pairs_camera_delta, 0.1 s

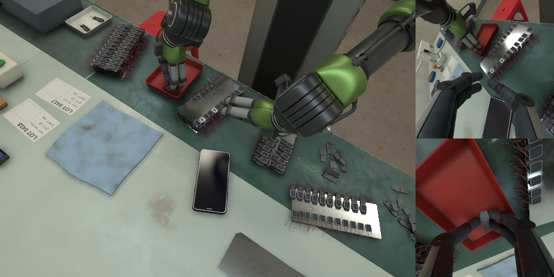R -105 -160 808, -12 62 78, 54 70 -47, 15, tips 0 -17 145, 12 15 147, -12 15 147. L 54 -59 641, -64 -15 75, 68 34 65, 7, tips 0 13 146, 12 -11 146, -12 -12 146. Camera 621, 9 -54 -84

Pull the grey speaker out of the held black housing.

R: position x=+0 y=+0 z=+0 grip=-8 thumb thumb_x=+0 thumb_y=+4 thumb_z=+0 index index_x=+0 index_y=-5 index_z=+0 middle middle_x=+0 middle_y=-4 middle_z=+0 | L: grip=-1 thumb thumb_x=+0 thumb_y=+0 thumb_z=+0 index index_x=+0 index_y=+0 index_z=+0 middle middle_x=+0 middle_y=+0 middle_z=+0
